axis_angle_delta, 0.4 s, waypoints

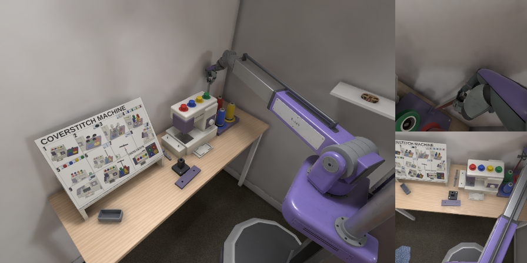R 854 -363 261, -1 -1 -100, 99 -14 -1, 0, tips 16 36 122, 16 63 122, 7 32 70, -8 29 65, -17 31 57. Base. Camera 203 705 921, 41 -63 -66, -79 -61 8

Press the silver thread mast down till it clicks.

position: 0.0 0.0 0.0; gripper: 1.4; thumb: -0.1 -1.2 0.0; index: -0.1 0.8 0.0; middle: -0.1 0.3 1.3; ring: -0.1 0.1 0.6; little: -0.1 0.2 1.0
base: 0.0 0.0 0.0
